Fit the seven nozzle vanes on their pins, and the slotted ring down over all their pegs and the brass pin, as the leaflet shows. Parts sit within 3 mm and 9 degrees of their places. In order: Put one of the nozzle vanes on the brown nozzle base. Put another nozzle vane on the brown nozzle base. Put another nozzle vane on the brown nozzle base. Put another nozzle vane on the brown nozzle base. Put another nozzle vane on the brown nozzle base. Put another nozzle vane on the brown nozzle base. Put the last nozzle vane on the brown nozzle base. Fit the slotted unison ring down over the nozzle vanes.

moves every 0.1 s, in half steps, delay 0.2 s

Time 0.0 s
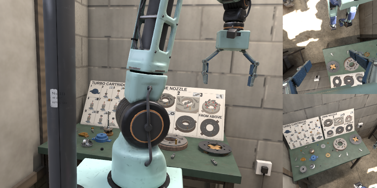C510 R575522443500600499401500515138e512445381

hold
B501502500
B505506500
B509513500
B514519500
B518525500
B522529500
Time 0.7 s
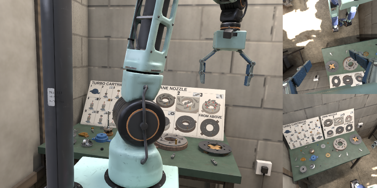C510 R571522446499600499401499515138e510445384

B523532500
B525534500
B526535500
B526534500
B524533500
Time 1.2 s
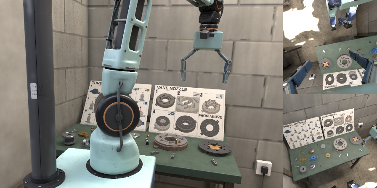C510 R556522461499600499401500515138e496445397

B522530500
B519527500
B516522500
B512516500
B508510500
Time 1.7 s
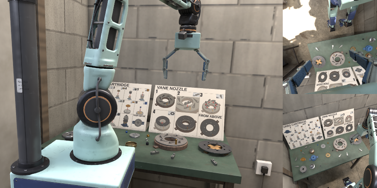C510 R542522475500600499401500515138e480445412

hold
hold
hold
hold
hold
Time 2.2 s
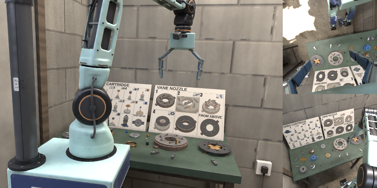C510 R539522479500600499401500515138e476445417

R498510502500504500460
R494522504500512500460
R489540511500520500460
R485556517500530500460
R481572519500536500460
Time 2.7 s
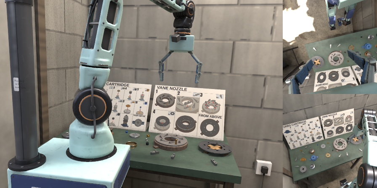C510 R538525479500600499402500521124e476445417

R481584519500538500460
R479594519502540500460
R479600519502540500460
R479606519502540498461
R479608519502540498500
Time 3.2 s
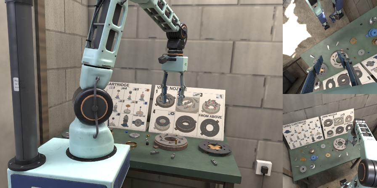C510 R533545484499600499413500550060e480446420

R479606519500540500500
R479602519500540500500
R479596521502538500500
R479590519502538498500
R481576517502538498500e528524540
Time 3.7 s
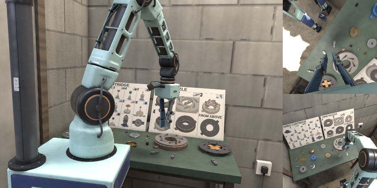C510 R527576490499600499441501581021e491451429

R483562517502534500500
R487544513502524500500
R492526506502514500500
R496512502502508500500
hold
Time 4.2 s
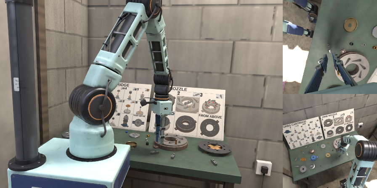C510 R522594494500600499466500594021e499457440

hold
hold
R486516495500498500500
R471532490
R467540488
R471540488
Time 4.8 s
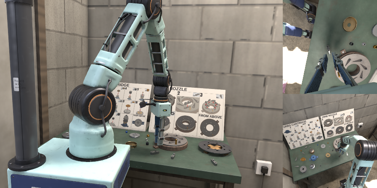C510 R521596494500600500468500595021e499458441

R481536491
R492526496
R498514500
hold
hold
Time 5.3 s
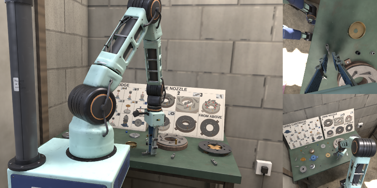C510 R515605491500600500468500595021e499460446

hold
R500492500
R500486500
R500478500
R498476500
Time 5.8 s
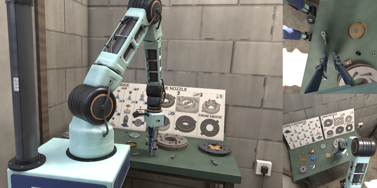C510 R514605491500600500468500595021e499460446

R490480497
R477490491
R457496485500502500500
R437500478
R428500476500502500500
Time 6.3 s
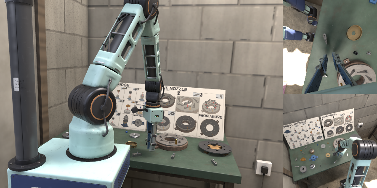C510 R512600491500600500467500595021e496457443

R430500476
R449500483500502500500
R469502490
R486514497
R496526498
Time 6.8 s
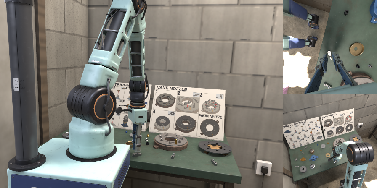C510 R495600485501600500469500595021e486453442

R500528500
R500520500
R500510500
hold
hold
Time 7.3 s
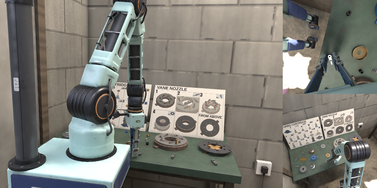C510 R494605485500600500469500595021e487456446

R500500500500500500487
hold
hold
hold
hold
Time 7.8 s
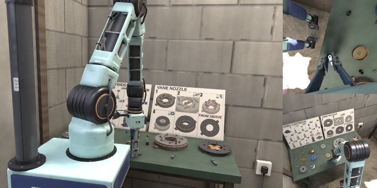C510 R494606484500600500469500595013e487456447

hold
R500496500
R500480500
R504460502
R521440511500498500500e499478450
R543434523498496500500e505484454
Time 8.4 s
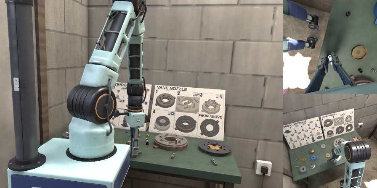C510 R494603485500600500470500595013e487455445

R573448542498492502500
R594470556500488502500
R610490563500488500500
R612498563500488498500
R606500560500488498500
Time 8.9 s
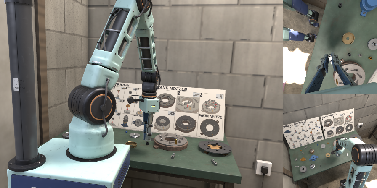C510 R508590493499600500464500593013e491453438

R595504554502490498500
R571510540502492498500
R541514524
R519514511
R504510506502498498500
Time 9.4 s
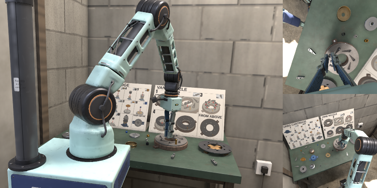C510 R535592508499600499455500589013e506464446

R500506500
hold
R500500500
hold
hold
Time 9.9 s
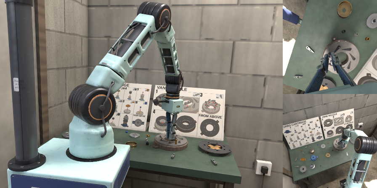C510 R537594509500600500454500589013e508466448

R500504498500496500500
R500508498500490500500
R500512498
R500512500
R500510500
R500510500
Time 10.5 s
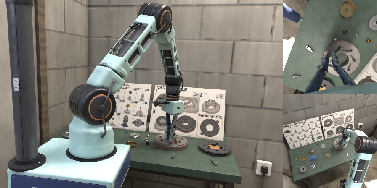C510 R537596508500600500450500587013e509467448

R500510500e510506501
R500510500
R500508500
R500504500
R500502500
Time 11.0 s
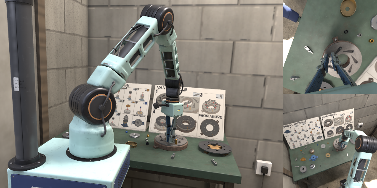C510 R537598508500600500450500587013e510468449

hold
hold
R500502500500500500510
R500502500500500500508
hold
hold
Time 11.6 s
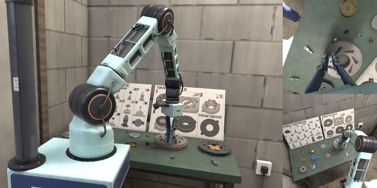C510 R537599508500600500450500587019e510468449

R500492500
R500478500
R500464500
R500458498500498500500
R501466488500492500500
